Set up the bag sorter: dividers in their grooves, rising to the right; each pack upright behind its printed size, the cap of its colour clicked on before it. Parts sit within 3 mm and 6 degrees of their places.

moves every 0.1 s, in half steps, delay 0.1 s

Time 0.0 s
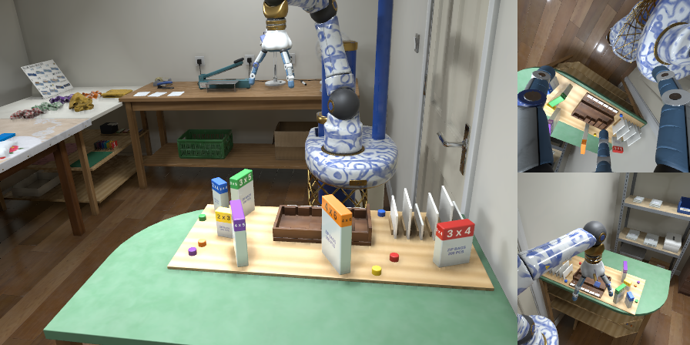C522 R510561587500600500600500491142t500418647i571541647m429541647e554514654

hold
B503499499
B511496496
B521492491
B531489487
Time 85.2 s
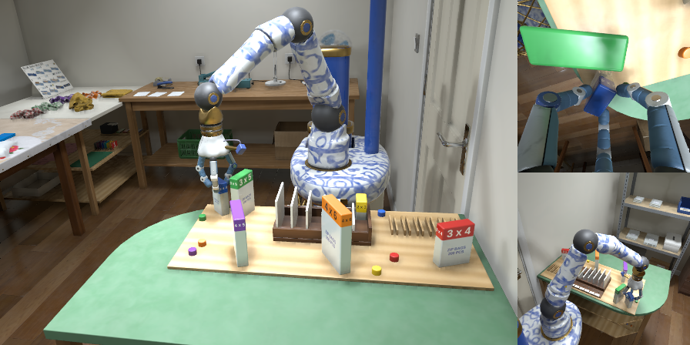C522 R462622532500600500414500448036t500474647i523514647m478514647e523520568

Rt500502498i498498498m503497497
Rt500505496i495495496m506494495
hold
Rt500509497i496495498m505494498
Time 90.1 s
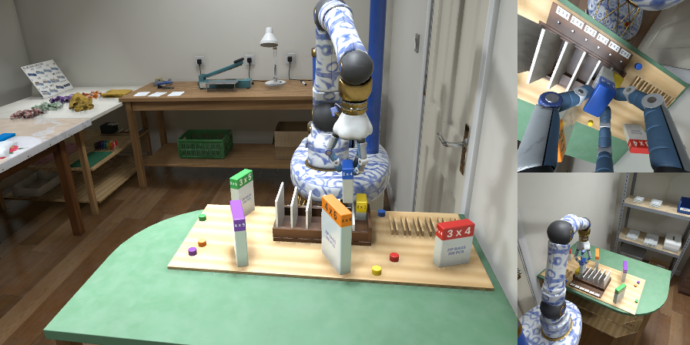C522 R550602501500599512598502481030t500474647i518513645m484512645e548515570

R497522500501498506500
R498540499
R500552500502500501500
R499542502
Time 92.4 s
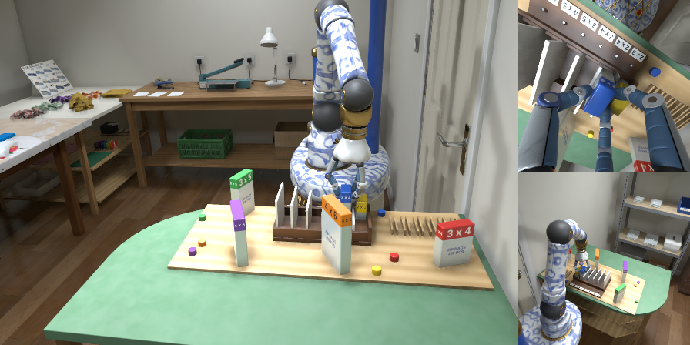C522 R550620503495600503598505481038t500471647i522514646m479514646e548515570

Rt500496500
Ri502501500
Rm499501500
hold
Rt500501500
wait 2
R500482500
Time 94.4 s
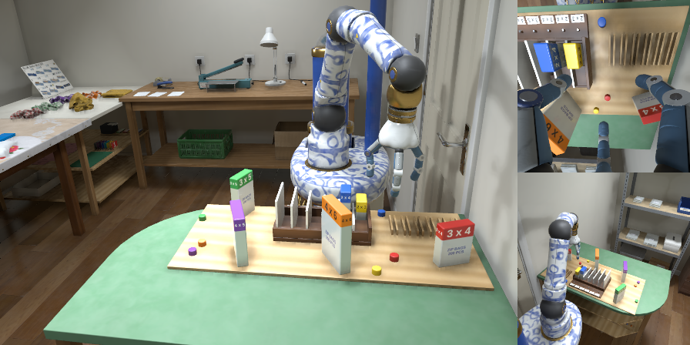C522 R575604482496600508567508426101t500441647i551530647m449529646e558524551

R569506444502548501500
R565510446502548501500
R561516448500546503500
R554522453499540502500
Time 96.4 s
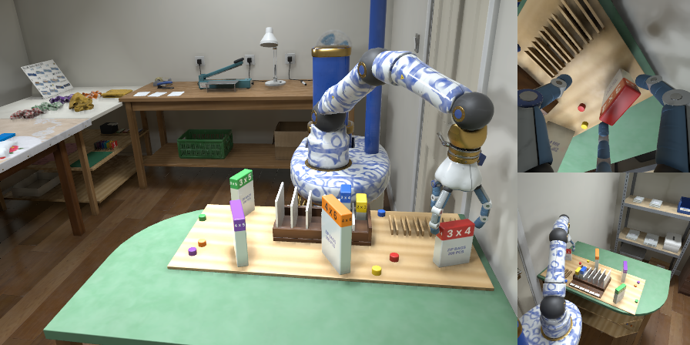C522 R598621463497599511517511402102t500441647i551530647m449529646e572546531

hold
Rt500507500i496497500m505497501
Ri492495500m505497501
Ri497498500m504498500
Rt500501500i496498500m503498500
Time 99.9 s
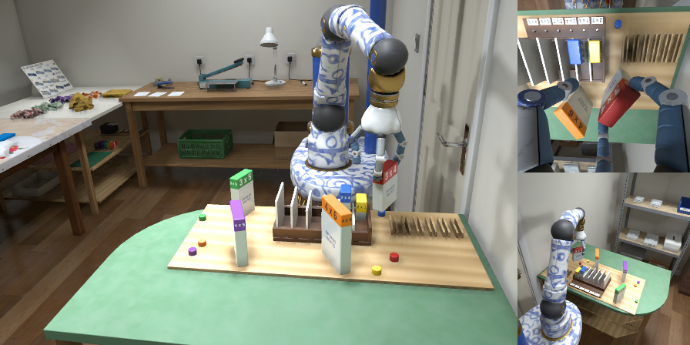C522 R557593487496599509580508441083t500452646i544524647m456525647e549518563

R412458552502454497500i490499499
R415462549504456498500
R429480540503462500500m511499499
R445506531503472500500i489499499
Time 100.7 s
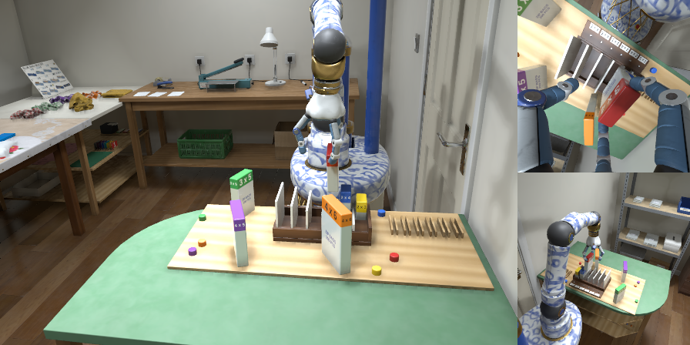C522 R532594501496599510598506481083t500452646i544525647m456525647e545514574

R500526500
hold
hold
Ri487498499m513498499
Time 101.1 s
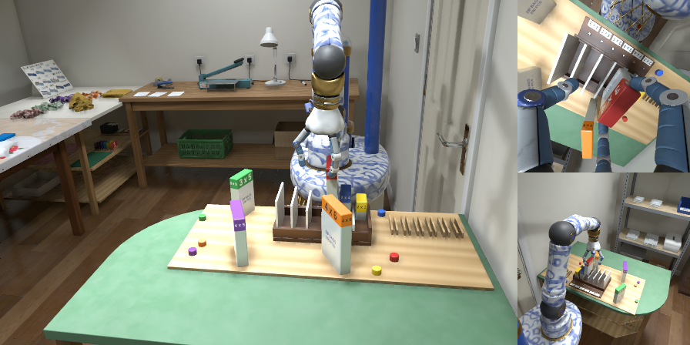C522 R532599501496599510598506481083t500452646i544525646m456524646e545514573

hold
hold
R499506502499498504500
R499514502500498507500i486498499
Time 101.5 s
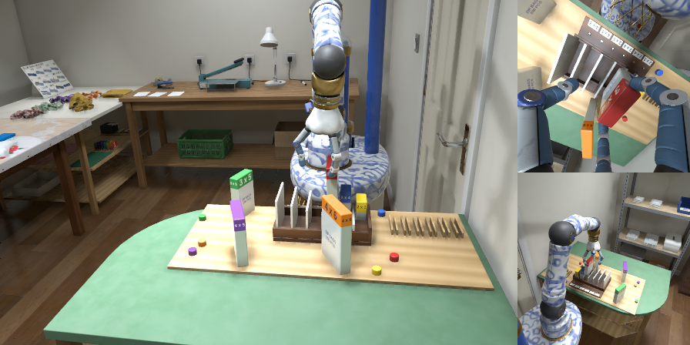C522 R532599501495599509598506481083t500452646i544525646m456524646e545514573

R499526502m514498499
R500536500
R500542500i486498499
R500544500i485498499
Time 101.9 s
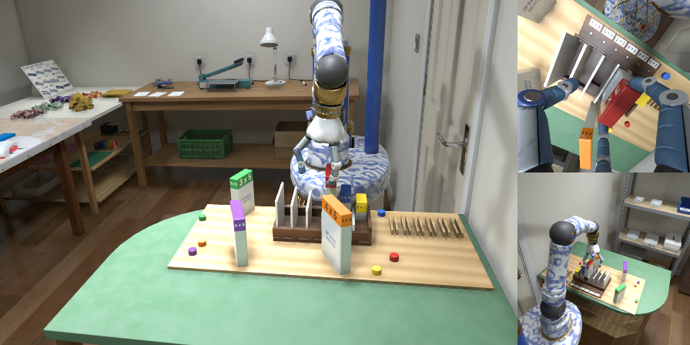C522 R532606501492599510598509482083t500452646i544525646m456525647e545515571

R500534500
R500522500m515498498
R500512497
R499508494m516498498
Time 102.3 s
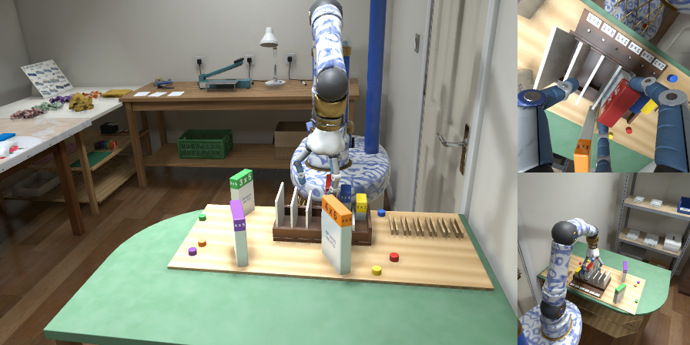C522 R532612501492599510598509482083t500452646i543525647m456525647e544515569

R500508497497500500500i484498498
R500512503494500501500
R500518510490500503500
R499522512489500502500m516498498
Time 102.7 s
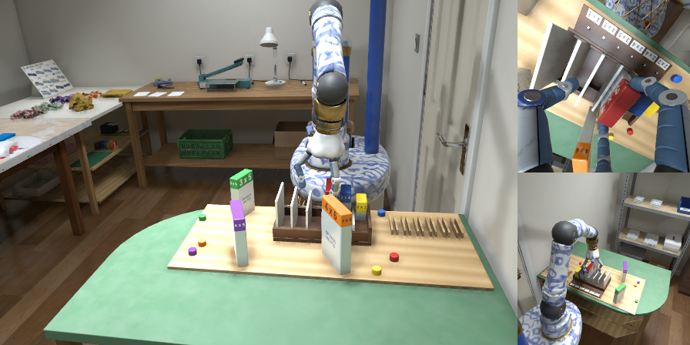C522 R532615501491599506598510481083t500452646i544525647m457525647e544515570

R500520510492500501500
R501516508494500501500i483497498m517498498
hold
hold
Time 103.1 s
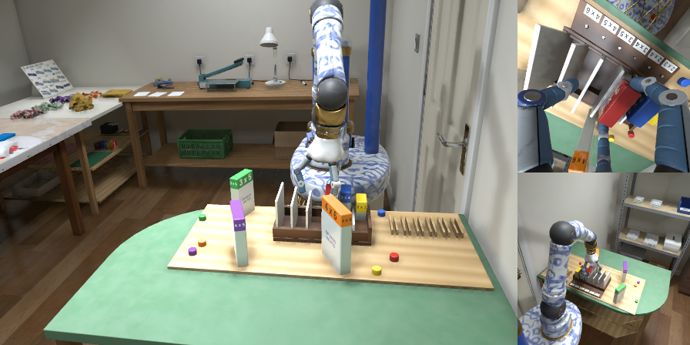C522 R532618503490600501598510481083t500452646i543525647m456525646e545514571

hold
hold
Rt500496500i485499498m515499498
Rt500491500i491502499m510502499
Rt500487500i496505500m504506500
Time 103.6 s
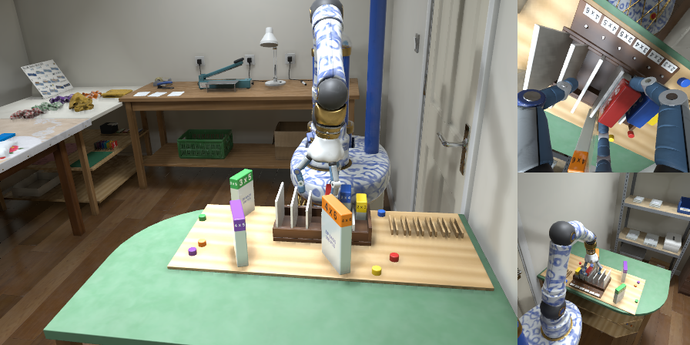C522 R532618503490600501598510481087t500448646i544526647m456526646e545514572

Rt500491500i498505500m503506500
Ri499505500m501505501
Ri501503500m500503500
Ri502503500m499503500
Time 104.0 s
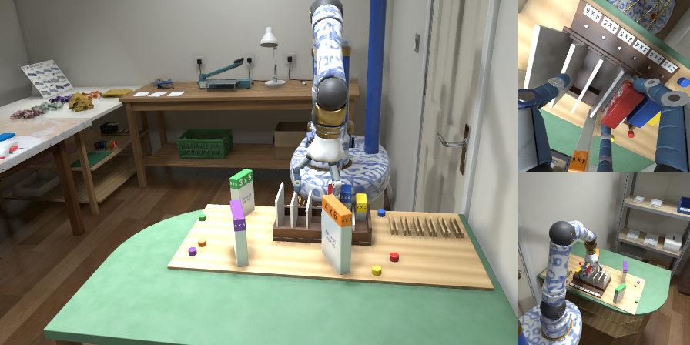C522 R532618503491600501598510481098t500439646i545531647m455532647e545514572

Ri503503500m498503500
Ri505500500m497502500
Ri506498500m494498500
Ri505498500m494497500
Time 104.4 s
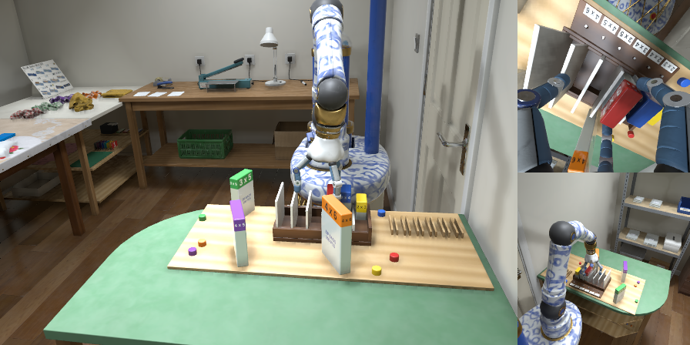C522 R532618503491600501598510481104t500439646i550532647m451534647e545514572

Rm495497500
Ri502500500
hold
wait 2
R500480500
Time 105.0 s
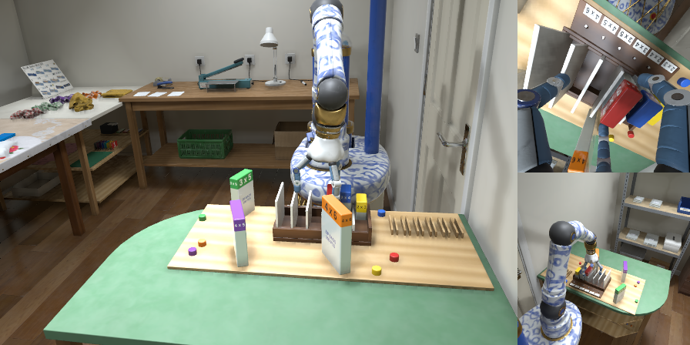C522 R532618503491600501598510481107t500439646i553531647m447531647e545514572

R499460502t500504501i498499500m501499500
R491450506500502500500t500509501i493496500m506496500
R479450509500506500500t500512500i490494500m509495500
R457454518500510497500i490494500m510495500
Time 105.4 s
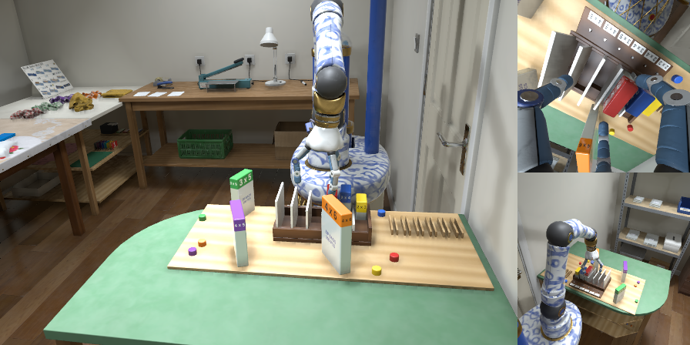C522 R530609504491600501597509479093t500447647i547528647m452528647e546513576

R436460530498514496500i490494500m510495500
R424472536498518496500t500503500i490494500m510494500
R420480538500520497500t500505500i490494500m510494500
R417486539500520497500t500510500i496497500m505497500
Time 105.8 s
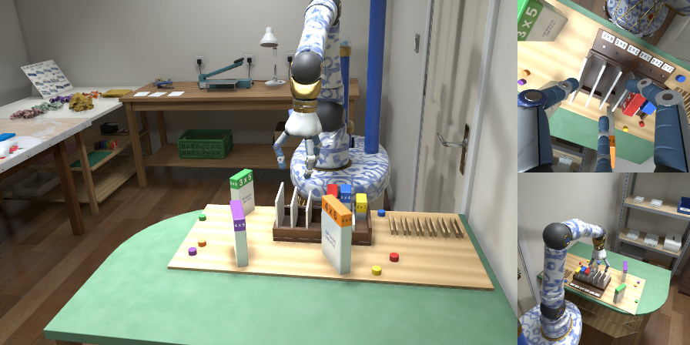C522 R516602511494600501594506468070t500453647i535521647m464521647e545512582

R416488540500518497500t500511500i496497500m505497500
R417492539498518496500t500502500i496497499m504497499
R417496539500520497500t500504499i490494498m511494498
R417500539500520497500t500502500i498499500m502499500
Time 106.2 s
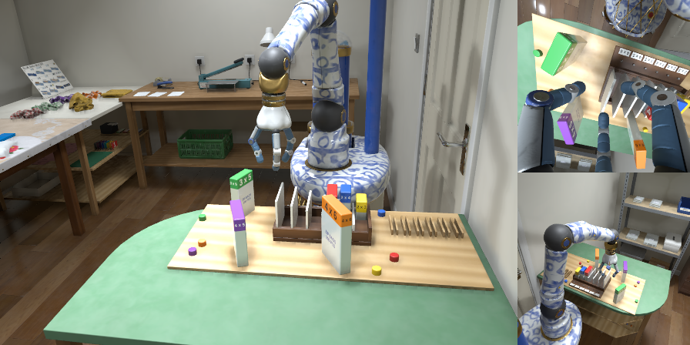C522 R500601518497600500590503457058t500461647i531517646m469518647e543511584

R421506537500518497500t500507499i496498499m505497499
R429516532500516497500t500501501i504502501m496502501
R443524527500514497500
R463528517
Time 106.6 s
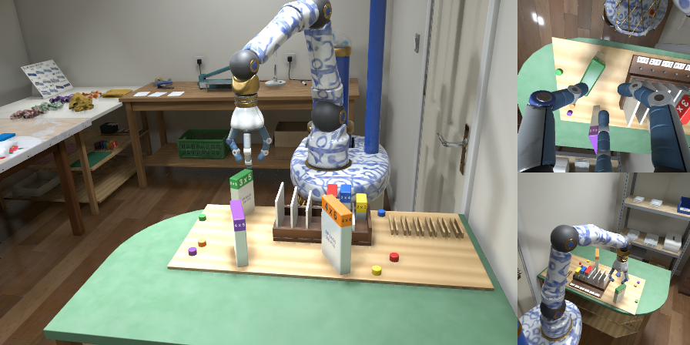C522 R484604526500600500583500444053t500465647i529517646m471517647e537513581

R481526509500504500500
R496516502
hold
hold
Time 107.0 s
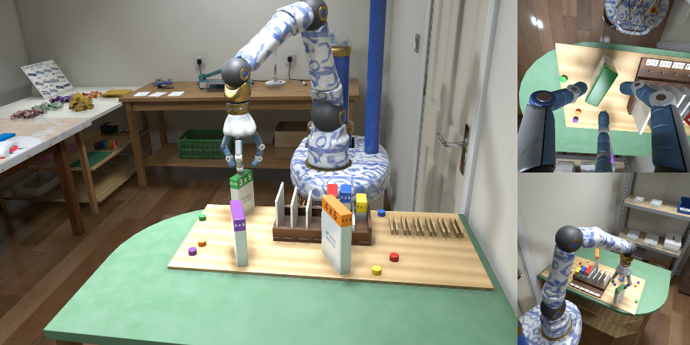C522 R481607527500600500582500443055t500464647i531517647m469518647e535513580

hold
R500512500502498501500
R500522500502496501500
R498528499
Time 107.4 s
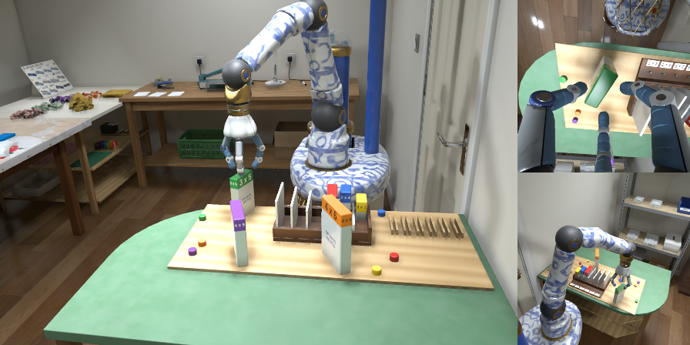C522 R481609527500600501583501444055t500464647i531517647m469518647e535513579

R498528499500498500500
R500526500
R502522501
R500512500
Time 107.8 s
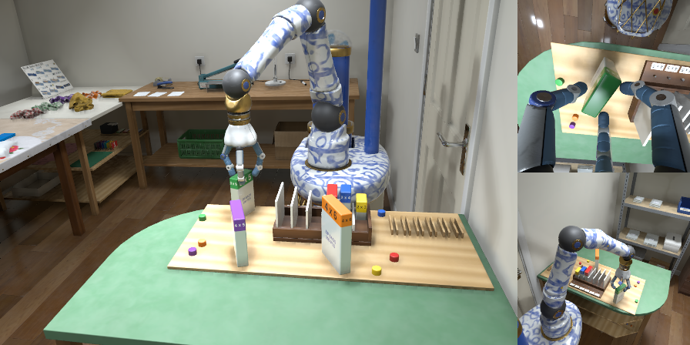C522 R481615527500600501583501445055t500464647i531517647m469518647e533514577

R500504500
hold
Rt500504500i497499500m503498500
Rt500510500i492496500m508496500
Rt500514500i489494500m511494500
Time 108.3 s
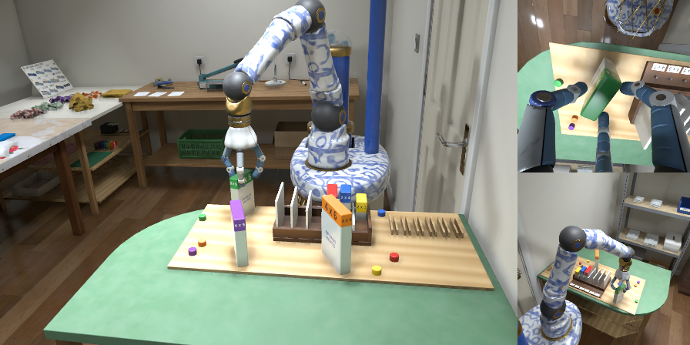C522 R481616527500600501583501445051t500467647i529517647m471517647e533515577

Rt500513500i489494500m511494500
Rt500502499i496497499m502499499
Rt500505497i497496497m503496497
Rt500508496i495494496m506493496
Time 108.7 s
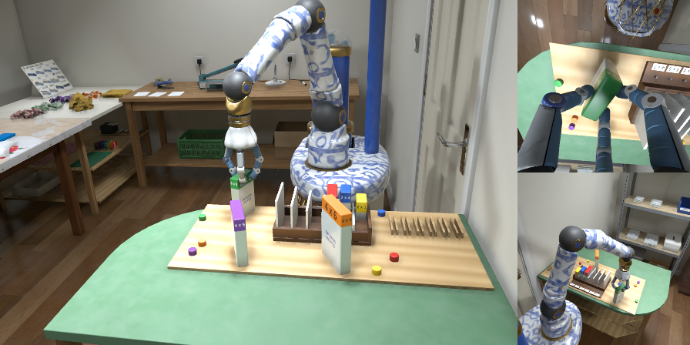C522 R481616527500600501583501445035t500474648i521514647m478514647e533515577

Rt500509496m505494497
Ri497495498
Rt500508497m503495498
Ri497494498
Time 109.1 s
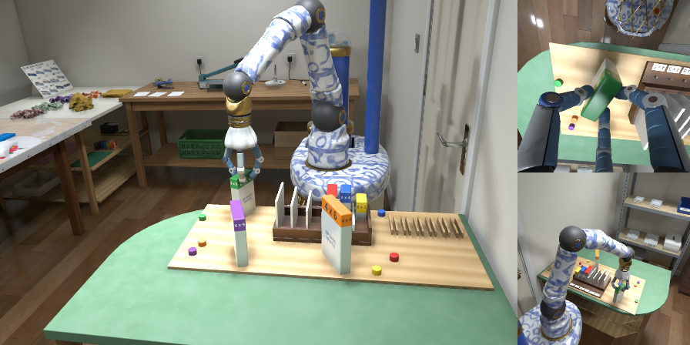C522 R481616527500600501583501445033t500474647i520513646m480513646e533515577

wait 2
R500482500i498494498m502494498
R501464498
R506438495500498500500
R513420492
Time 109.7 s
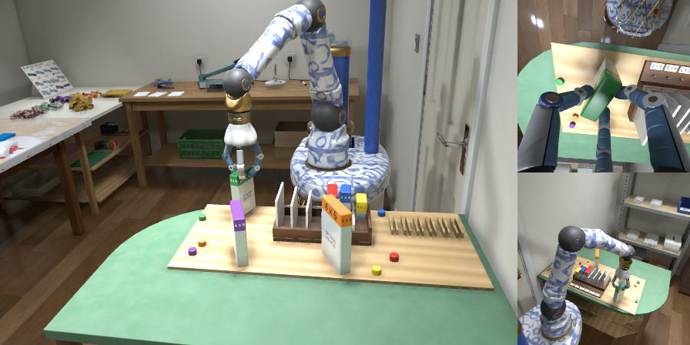C522 R481611527500600501583501445033t500474647i520513645m480513645e535514579

R528408486502494501500
R543408479503490500500i499494499m501494499
R557418470503486500500
R570432462504484498500
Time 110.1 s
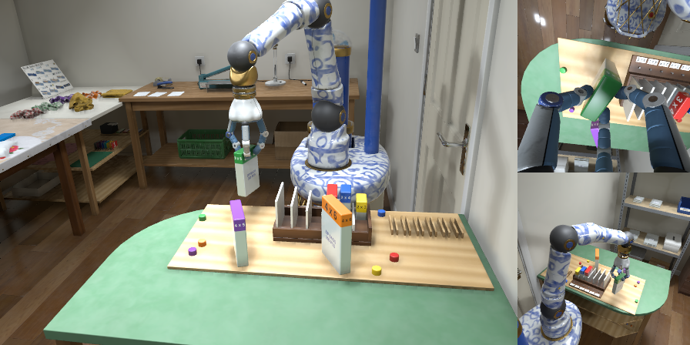C522 R488592523499600502586502449033t500474647i520512646m480513646e540512584

R582450456506482499500
R589462453506480499500
R591474453504480498500
R593484451505480496500
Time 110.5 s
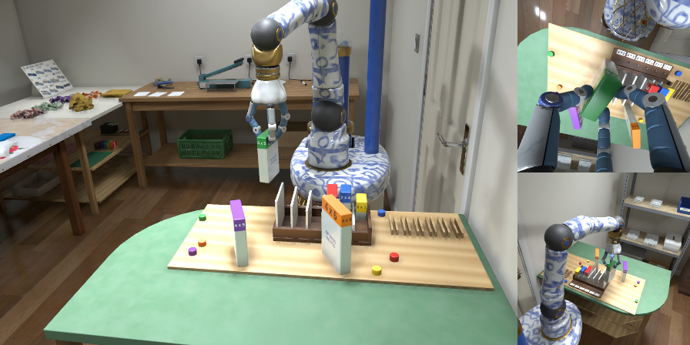C522 R505582514499600505592503462033t500474647i521512646m480513646e544512583

R593494451505480496500
R590506452504480498500
R576522461504482498500
R556536471502486497500
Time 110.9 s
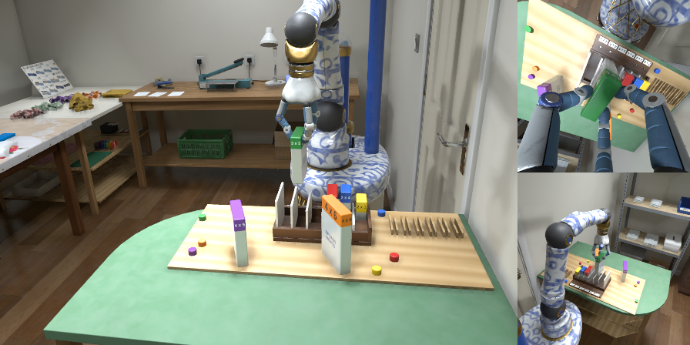C522 R524582504499600508597503476033t500474647i521512646m480513646e545513577

R530540482
R512534494500498500500
R503520500
hold
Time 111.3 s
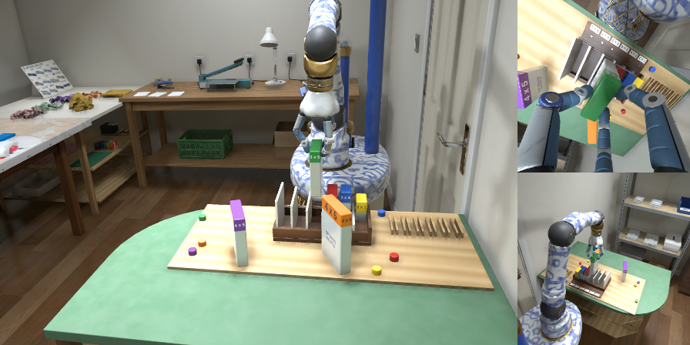C522 R530590501499600510598503480033t500474647i521512646m480513646e545514574

hold
hold
hold
R500508500
R500518500
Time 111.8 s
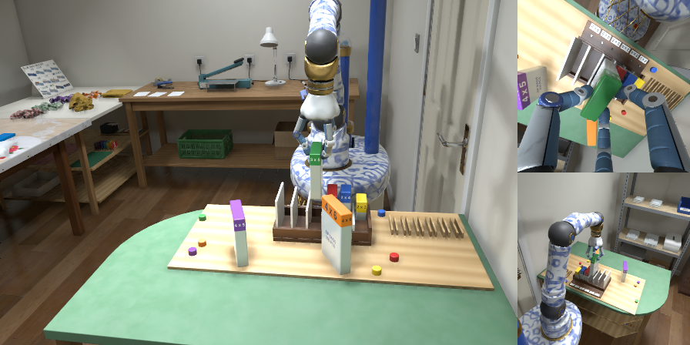C522 R530591501499600509598503480033t500474647i520512646m480513646e545514574

R500528500
R498534499
R500538500
R500538500
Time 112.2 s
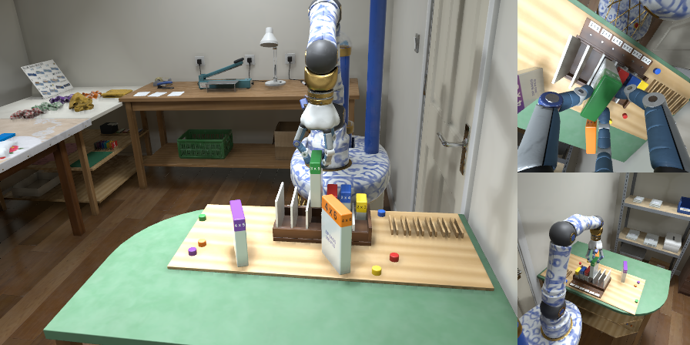C522 R530598501499600510598503480033t500474647i520512646m480513646e544514572

R500536500t500509496m500494499
R500534500
R500528500
R500520500t500508497i495496497m506496497
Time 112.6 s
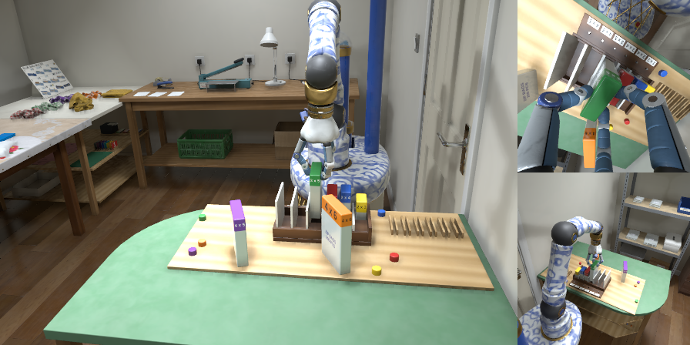C522 R530605501499600510598503480033t500474647i520512646m479512646e543515570

R500512497
R499506494
R500506497497500500500i497496499m503496499
R501512506494500501500
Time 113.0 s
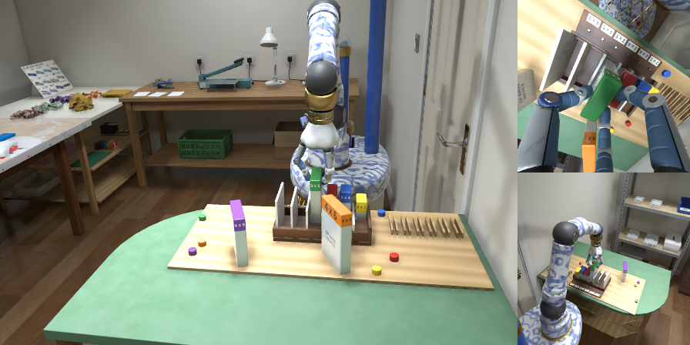C522 R530607500499600509598503480031t500474647i519513645m482513645e543515569

R502518511490500503500
R502520514489500502500t500509497m502494498
R502520511492500501500
R501516508494500501500t500508497i498495498
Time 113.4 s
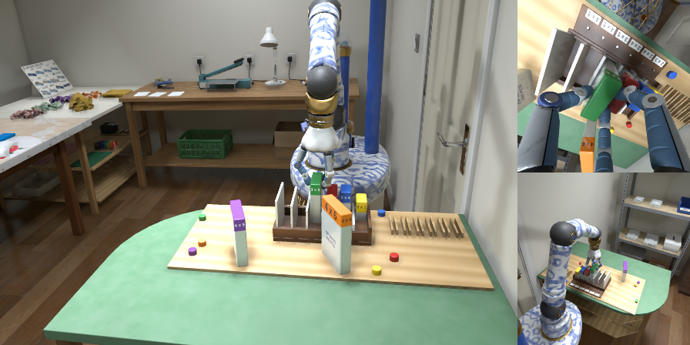C522 R530611502498600503598503480031t500474647i518513645m482513645e544514573

hold
R500502503
hold
Ri499494499m501495499
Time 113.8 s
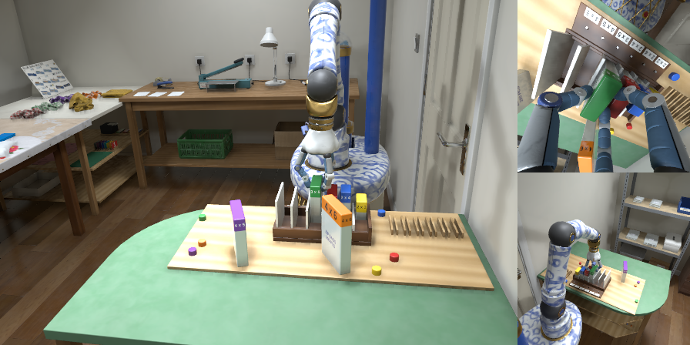C522 R531613503497600501598503480031t500474647i518513645m482512645e544514574

Rt500506498i499496499m501496499
Rt500502500i500499500m500499500
Rt500499500i500501500m499500500
Ri501501500m499501500
Rt500499500i502501500m498501500
Rt500498500i503501500m497501500
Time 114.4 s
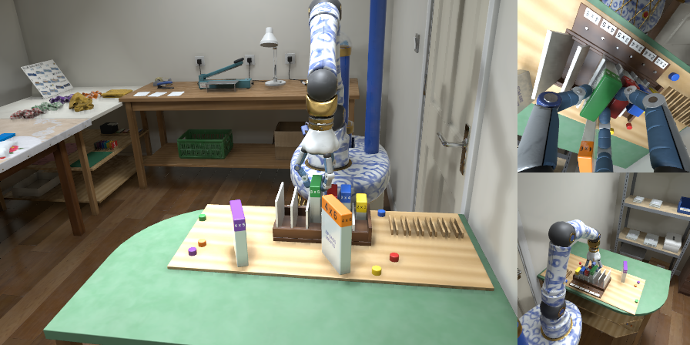C522 R531613503497600501598503480035t500472647i519514645m481514645e544514574

Rt500496500i504502500m496502500
hold
Ri503501500m497501500
Ri503500501m497501501
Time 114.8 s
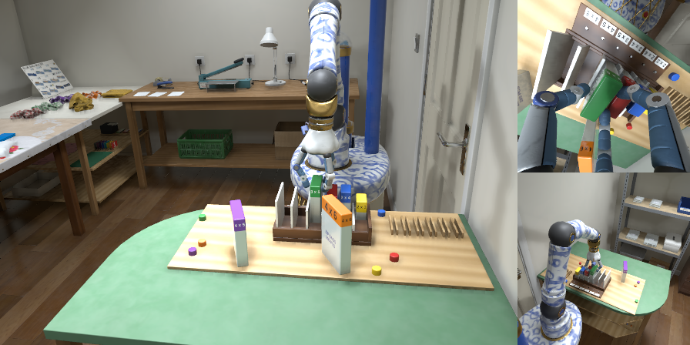C522 R531613503497600501598503480043t500468647i523516645m476515645e544514574

Ri504500501m497500501
Rm497500501
hold
hold
R500480500i501500501
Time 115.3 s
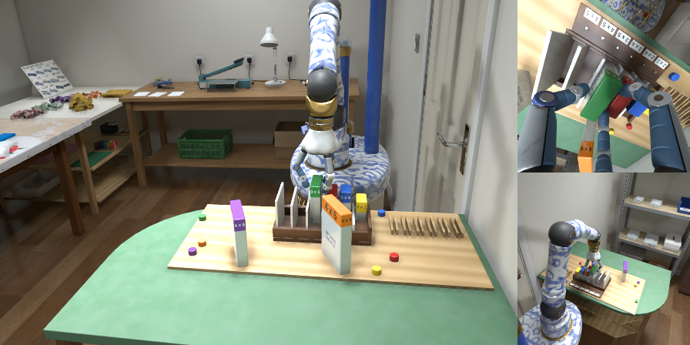C522 R531613503497600501598503480046t500468647i527516646m473515646e544514574

R500460500t500498500i503501501m497502501
R496454499t500492499i507504500m492505500
R491460496500498500500t500487500i512507500m488507500
R480468490t500484500i515509500m486508500
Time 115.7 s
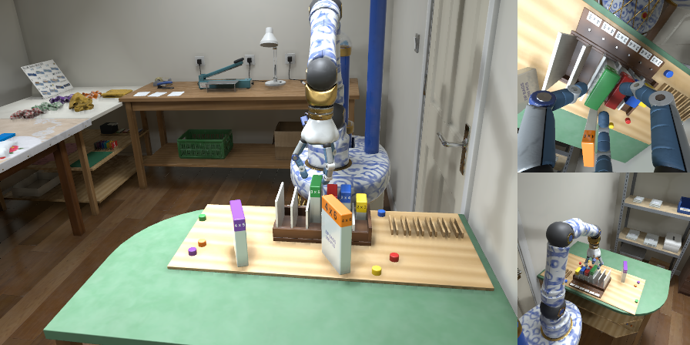C522 R530606503497600501598503480057t500463647i531518647m468518647e545513576

R471472486500496503500t500483500i516509500m485509500
R460478480500494503500t500483500i516509500m484509500
R453482476499492502500t500483500i516509500m484509500
R450488473499490502500t500485500i515509500m484509500
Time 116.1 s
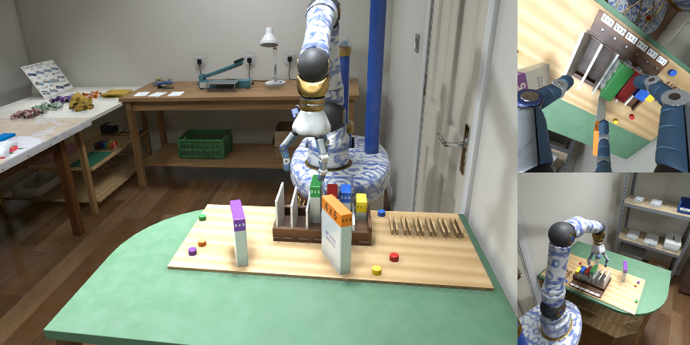C522 R522600499496600501599504484107t500438647i553531647m447531647e543514574

R447490474500490503500t500487499
R447494474500492503500i506503499
R447496474500492503500t500496500
R447496474498492503500t500499500
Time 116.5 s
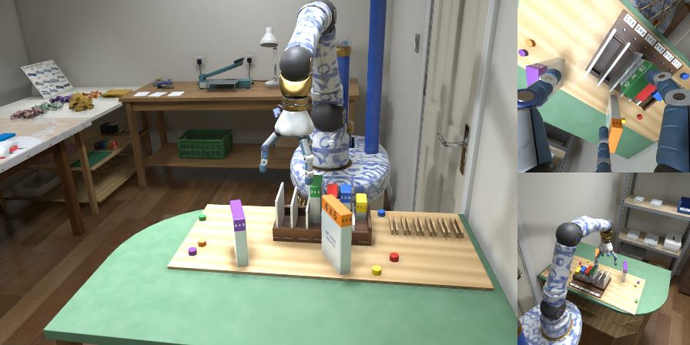C522 R511598493495600501599505491131t500425646i564536647m437536647e539516568

R449498475498492503500t500501500
R449498475499492502500
R447500474500492503500
R447500474500492503500
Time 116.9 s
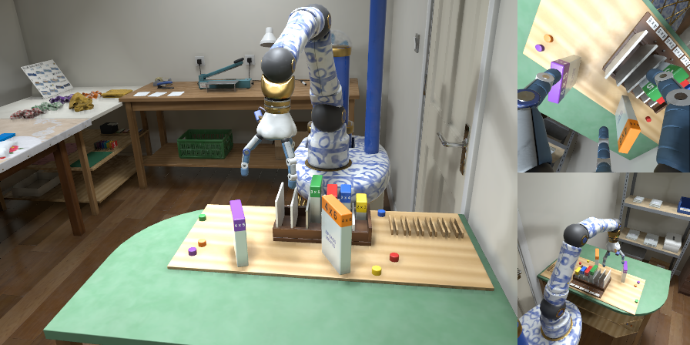C522 R500598488493600501600507497131t500426646i564536646m437537647e534520562

R447500474499492504500
R447500474498492503500
R447502474498492503500
R447504474500492503500
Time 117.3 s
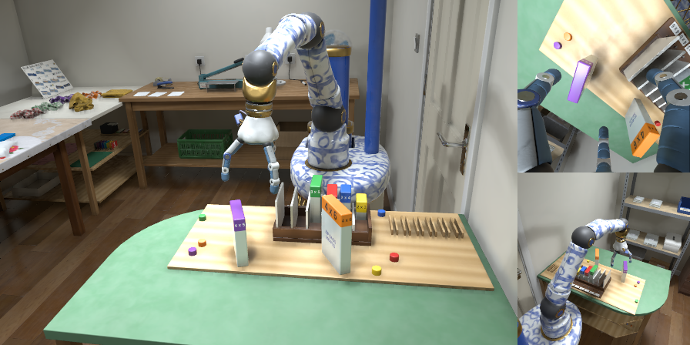C522 R489598482492600500600508503131t500426646i564536646m437537647e528525556

R449506475500492503500
R449510475499492502500
R452512477498492503500
R457514478499492504500
